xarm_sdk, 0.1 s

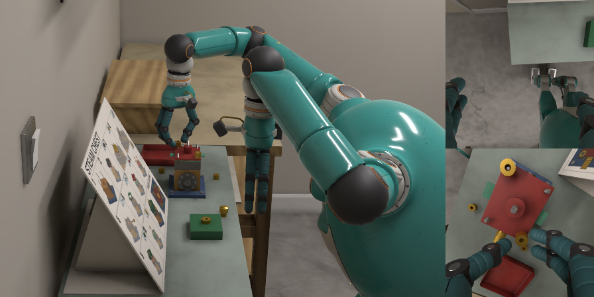R 506 -190 120, 0 -1 -100, 81 59 -1, 22, tips 0 -19 144, 12 20 146, -12 21 146. L 315 309 220, 0 -1 -100, 0 -100 1, 126, tips 0 75 145, 12 -74 147, -12 -74 147. Camera 350 1574 792, 2 -93 -36, -100 -4 4
right.set_servo_cartesian([505.8, -189.7, 120.4, -179.5, 0.2, 126.2])
right.set_gripper_position(151)
right.move_thumb(0.0, -18.7, 144.5)
right.move_index(11.5, 20.4, 146.4)
right.move_middle(-11.5, 21.3, 146.4)
left.set_servo_cartesian([315.0, 309.2, 220.4, 179.6, -0.1, 0.0])
left.set_gripper_position(850)
left.move_thumb(0.0, 75.1, 145.4)
left.move_index(11.5, -74.0, 146.6)
left.move_middle(-11.5, -74.0, 146.6)

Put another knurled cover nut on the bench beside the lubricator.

right.set_servo_cartesian([501.9, -186.2, 119.9, -179.5, 0.1, 122.8])
right.set_gripper_position(169)
right.move_thumb(0.0, -21.5, 145.6)
right.move_index(11.5, 20.3, 146.6)
right.move_middle(-11.5, 21.2, 146.4)
left.set_servo_cartesian([315.8, 309.4, 219.9, 179.6, -0.1, 0.0])
